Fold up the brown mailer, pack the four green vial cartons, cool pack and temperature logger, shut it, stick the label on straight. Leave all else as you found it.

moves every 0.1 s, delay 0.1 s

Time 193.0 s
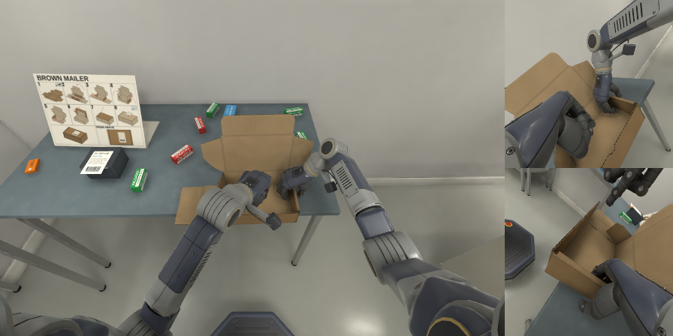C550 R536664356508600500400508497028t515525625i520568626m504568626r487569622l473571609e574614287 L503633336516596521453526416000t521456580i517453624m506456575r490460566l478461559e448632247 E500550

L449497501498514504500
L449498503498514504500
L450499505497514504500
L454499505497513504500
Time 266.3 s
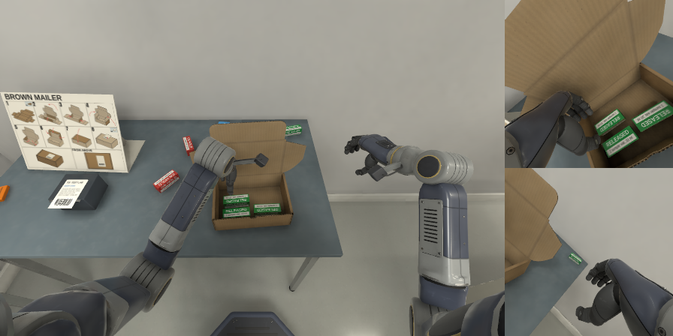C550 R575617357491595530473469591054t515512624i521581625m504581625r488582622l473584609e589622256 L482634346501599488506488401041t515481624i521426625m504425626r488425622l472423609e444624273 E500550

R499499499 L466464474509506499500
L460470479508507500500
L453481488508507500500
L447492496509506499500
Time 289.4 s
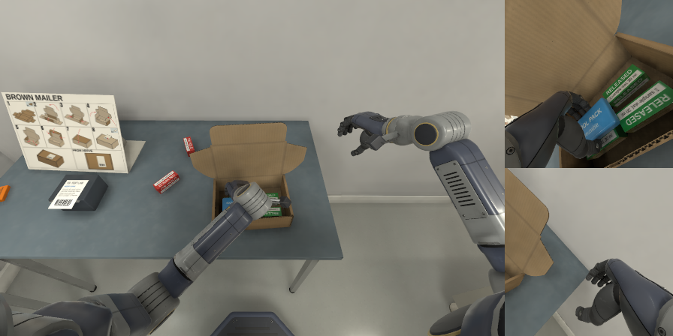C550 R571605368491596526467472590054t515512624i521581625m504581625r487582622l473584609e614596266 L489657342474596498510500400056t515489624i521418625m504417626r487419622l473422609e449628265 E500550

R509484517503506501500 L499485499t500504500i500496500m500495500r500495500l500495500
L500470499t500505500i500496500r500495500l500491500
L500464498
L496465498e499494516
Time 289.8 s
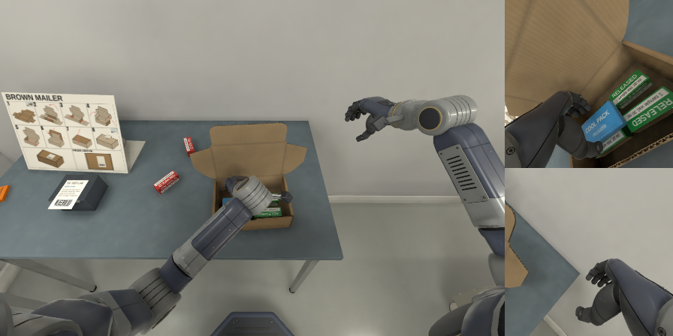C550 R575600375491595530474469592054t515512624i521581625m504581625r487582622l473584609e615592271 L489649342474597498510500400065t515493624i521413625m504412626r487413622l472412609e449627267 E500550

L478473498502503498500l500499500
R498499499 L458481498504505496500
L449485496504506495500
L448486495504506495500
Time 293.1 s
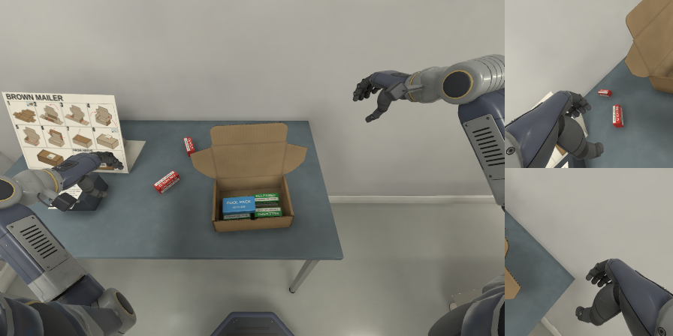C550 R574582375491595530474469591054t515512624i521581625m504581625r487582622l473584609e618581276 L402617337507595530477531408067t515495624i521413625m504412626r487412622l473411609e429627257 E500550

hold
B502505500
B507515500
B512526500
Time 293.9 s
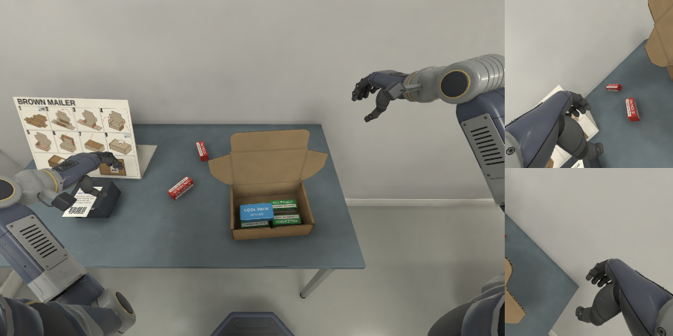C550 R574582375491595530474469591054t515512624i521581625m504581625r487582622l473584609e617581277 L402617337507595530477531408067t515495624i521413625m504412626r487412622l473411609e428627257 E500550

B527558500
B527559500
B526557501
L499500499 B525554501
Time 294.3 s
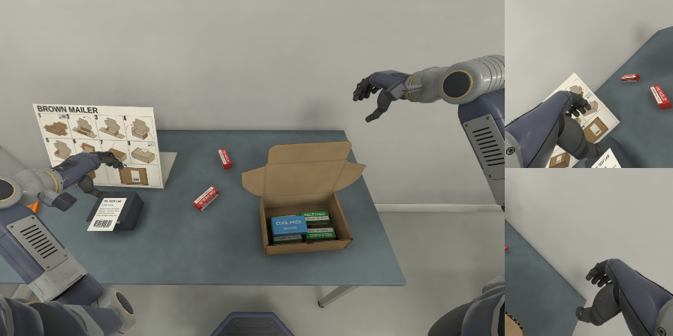C550 R574582375491595530474469591054t515512624i521581625m504581625r487582622l473584609e621581275 L402617337507595530477531408067t515495624i521413625m504412626r487412622l473411609e432627256 E500550

B523549500
B520543500
B515534500
B511524500
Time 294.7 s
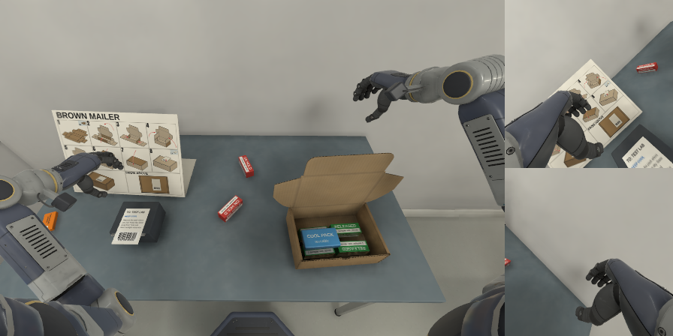C550 R575582374492595530474469591054t515512624i521581625m504581625r487582622l473584609e621581275 L403617336508595530477531408067t515495624i521413625m504412626r487412622l473411609e432627256 E500550

R504499497 B506514500
hold
hold
hold
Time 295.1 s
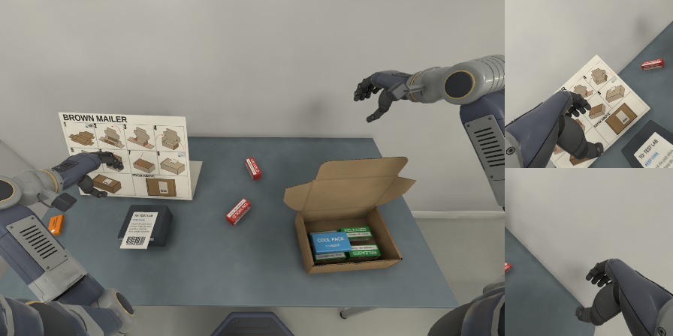C550 R575582374491595530474469591054t515512624i521581625m504581625r487582622l473584609e618581276 L403617336508595530477531408067t515495624i521413625m504412626r487412622l473411609e429627257 E500550

hold
hold
hold
hold
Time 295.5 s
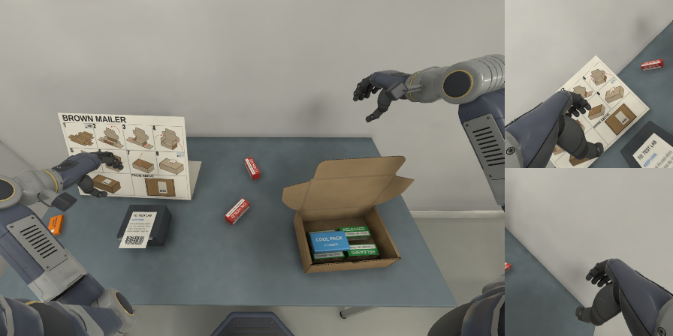C550 R574582375491595530474469591054t515512624i521581625m504581625r487582622l473584609e618581276 L402617337507595530477531408067t515495624i521413625m504412626r487412622l473411609e429627257 E500550

hold
hold
hold
L478507496497494500500t500506500i500494500m500494499r501494500l500494498
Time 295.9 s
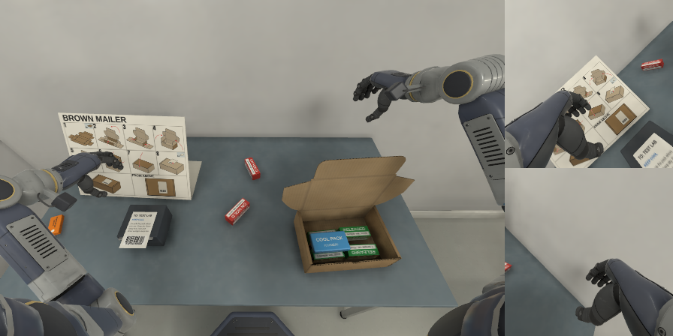C550 R574582375491595530474469591054t515512624i521581625m504581625r487582622l473584609e618581276 L402617337507595530477531408067t515495624i521413625m504412626r487412622l473411609e429627257 E500550

L457515493494489500500t500511500i500488500m500488499r501489500l500492497
L449518491493487499500m500490500r500490500l500492497
L449518491493487500500l499494497
L449518491493487500500r500498500
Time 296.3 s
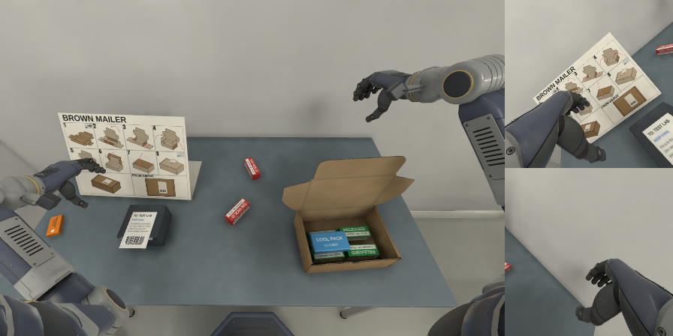C550 R574582375491595530474469591054t515512624i521581625m504581625r487582622l473584609e618581276 L382625333504598522494522403090t515505624i521401625m504401625r487401622l473403606e424625258 E500550

L450517492493486500500
L450517492493486500500
L450517491493487501500
L450518491494487501500
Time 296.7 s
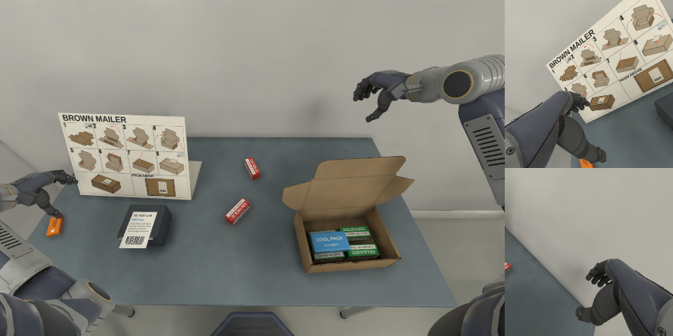C550 R574582375491595530474469591054t515512624i521581625m504581625r487582622l473584609e618581276 L363632329502599512512512401090t515506624i521400625m504400625r488400622l473403606e418622260 E500550

L450518492494487501500
L449517492493486500500
L453515492493487500500
L472509495496492501500
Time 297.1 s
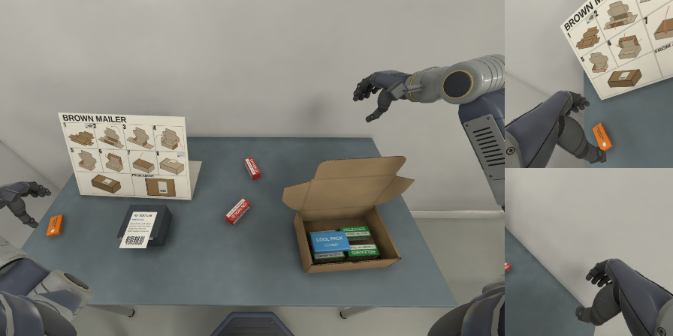C550 R574582375491595530474469591054t515512624i521581625m504581625r487582622l473584609e618581276 L338641325501600501534500406090t515506624i521400625m504400625r488400622l473403606e407614263 E500550

L491503498
hold
hold
hold
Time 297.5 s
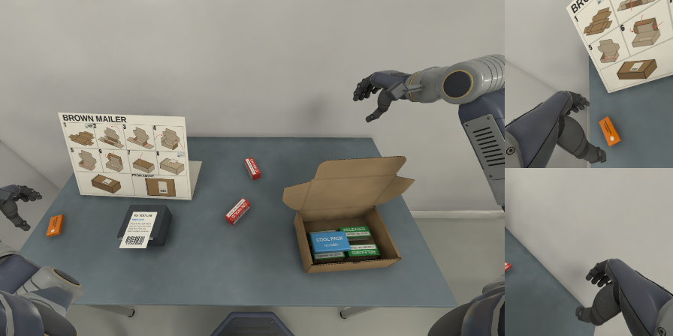C550 R574582375491595530474469591054t515512624i521581625m504581625r487582622l473584609e618581276 L336641324500600500536500407090t515506624i521400625m504400625r488400622l473403606e406613264 E500550

hold
hold
L501499500
hold
hold
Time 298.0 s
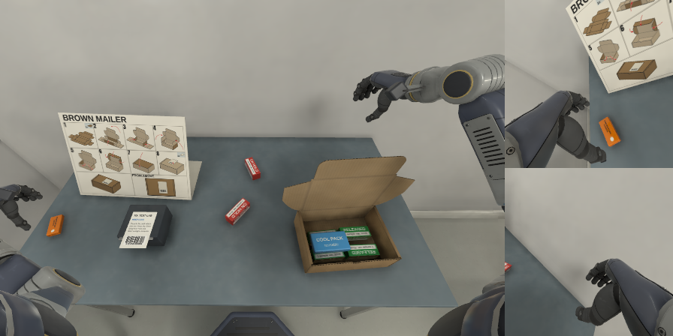C550 R574582375491595530474469591054t515512624i521581625m504581625r487582622l473584609e618581276 L336641324500600500536500407090t515506624i521400625m504400625r488400622l473403606e406613264 E500550

hold
L498521501
L495542503500499500500
L497549503
L499543501t500494500i500505500m500504500r500504500l500505502
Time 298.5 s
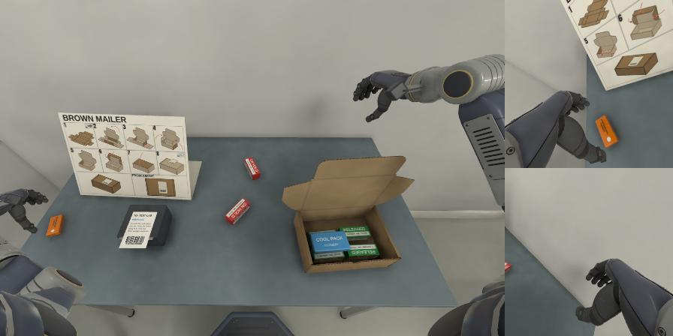C550 R574582375491595530474469591054t515512624i521581625m504581625r487582622l473584609e618581276 L335653326501600500537499407090t515506624i521400625m504400625r488400622l473403606e407614264 E500550

L500533499t500487500i500512500m500512500r500512500l500511503
L501521498t500487500i500512500m500512500r500512500l500506502
L501510499t500495500i500510500m500511500r500511500l499503500
Lt500501500i499500500m500505500r500505500l499499499
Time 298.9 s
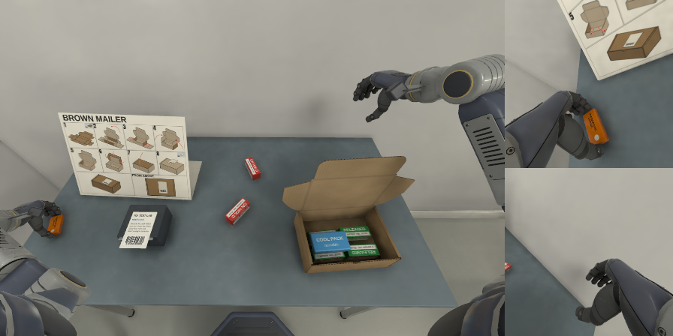C550 R574582375491595530474469591054t515512624i521581625m504581625r487582622l473584609e618581276 L335666326500600500537500407068t515494624i521412625m504411625r488412622l474415610e409615263 E500550

Lt501492500i500502500m500500499r500504500l499499499
Lt501483500i500504500l499498498
Lt501478499i500509500m500502500
L500496499t500482499m500505500
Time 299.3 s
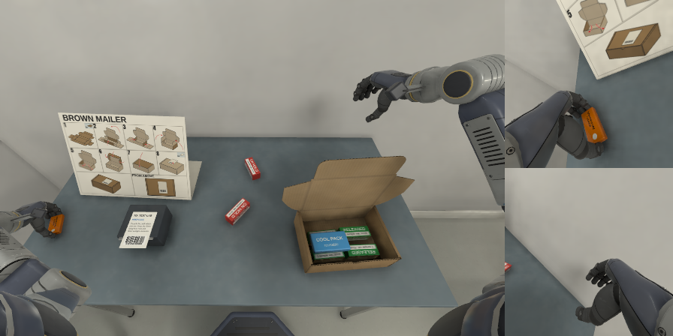C550 R574582375491595530474469591054t515512624i521581625m504581625r487582622l473584609e618581276 L335666326500600500537500407066t515492624i521411625m504411625r488417622l473416610e408615263 E500550

L500478499i500512500m500508500r500501500l500500499
L503459499501501500500
L519459501503505500500
L537469503505509500500
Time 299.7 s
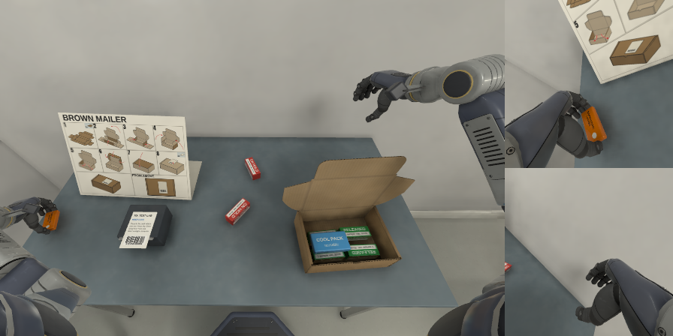C550 R575582375491595530474469591054t515512624i521581625m504581625r487582622l473584609e618581276 L336655326500600501535501406065t515491624i521412625m504411625r488418622l473416609e410616263 E500550

L546474505506511500500e519515490
L547475505506512500500
L546476505506512500500
L545475505506512499500
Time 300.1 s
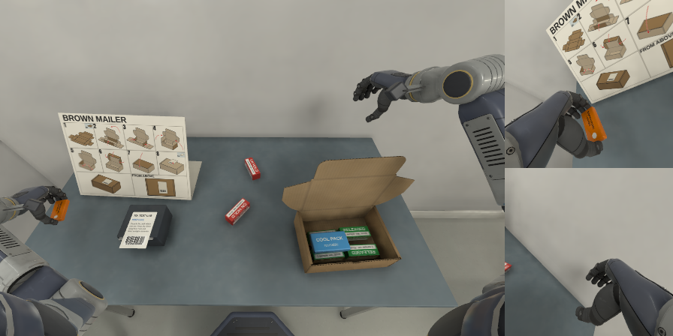C550 R574582375491595530474469591054t515512624i521581625m504581625r487582622l473584609e618581276 L355644329499600510519510402065t515492624i521412625m504411625r488418622l473416609e419623259 E500550

L545475505506512499500
L546475505506512500500
L545476505506512500500
L545475505506512499500
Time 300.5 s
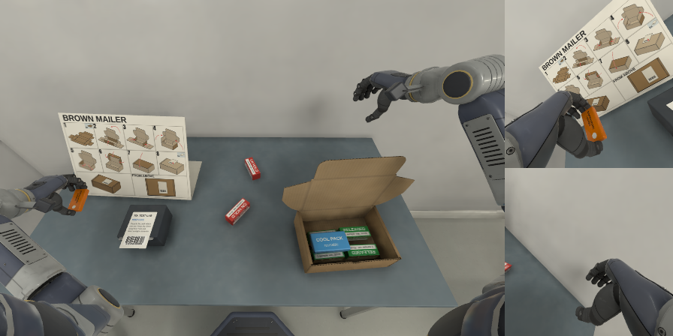C550 R574582375491595530474469591054t515512624i521581625m504581625r487582622l473584609e618581276 L375633332501598518502518402065t515492624i521412625m504411625r488418622l473416609e425626257 E500550

L545475505506512499500
L545476505506512500500
L544475505506512500500
L541477504505511499500
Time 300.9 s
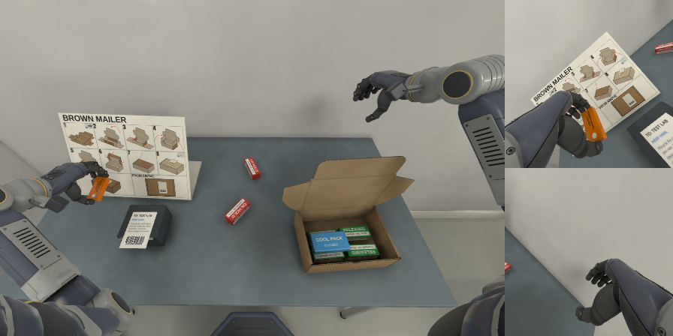C550 R574582375491595530474469591054t515512624i521581625m504581625r487582622l473584609e618581276 L394622335504596527484527405065t515492624i521412625m504411625r488418622l473416609e429627257 E500550

L526486502503507499500
L508495500
hold
Lt502483499i499512500
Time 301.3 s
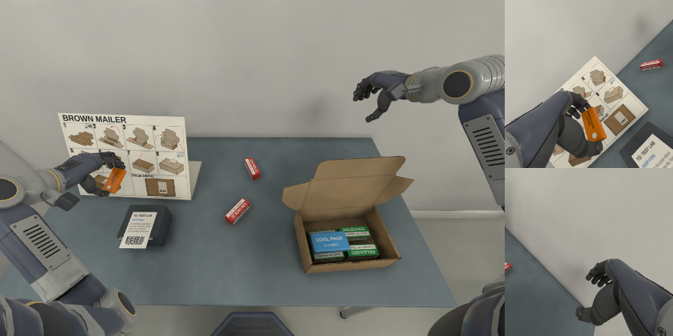C550 R574582375491595530474469591054t515512624i521581625m504581625r487582622l473584609e617581276 L404617337507595530477531408065t515492624i521412625m504411625r488418622l473416609e429627257 E500550

hold
hold
hold
L499499499
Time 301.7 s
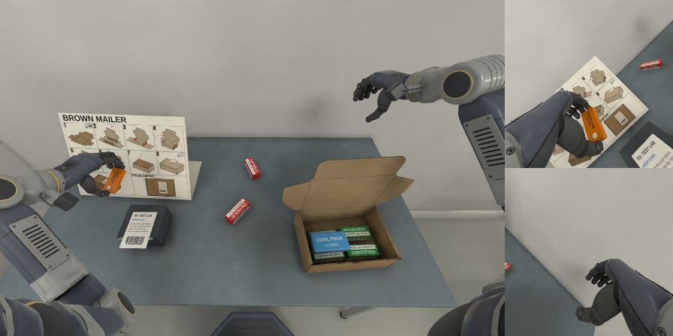C550 R574582375491595530474469591054t515512624i521581625m504581625r487582622l473584609e618581276 L403617337508595530477531408065t516492625i521412625m504412625r488418622l473416609e429627257 E500550

hold
hold
Lt500482499m501506500
hold
B499498500
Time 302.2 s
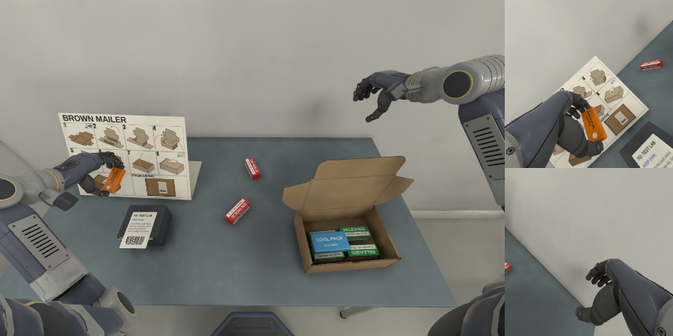C550 R574582375491595530474469591054t515512624i521581625m504581625r487582622l473584609e618581276 L403617337508595530477531408065t516492625i521412625m504412626r488418622l473416609e429627257 E500550

B496490500
B491480500
B486470500
B482461500
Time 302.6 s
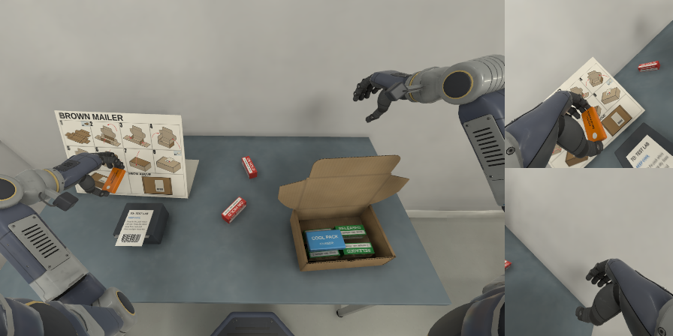C550 R575582374492595530474469592054t515512624i521581625m504581625r487582622l473584609e620581275 L404617336508595530477531408065t515492625i521412625m504412626r488418622l473416609e431627256 E500550

B479452500
B476447499
B475443499
B474441500
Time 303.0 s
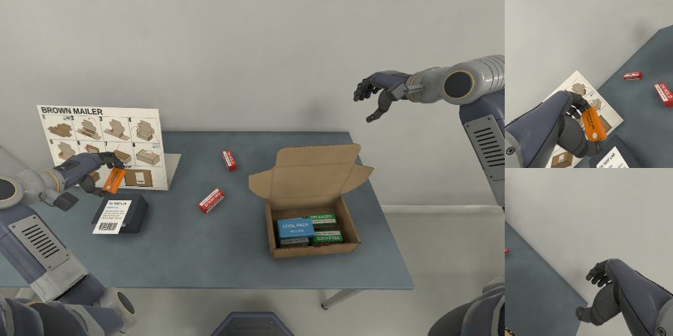C550 R575582374491595530474469591054t515512624i521581625m504581625r487582622l473584609e615581277 L403617336508595530477531408065t515492625i521412625m504412626r488418622l473416609e426627258 E500550

B474441500
B474443500
B476447500
B479453500
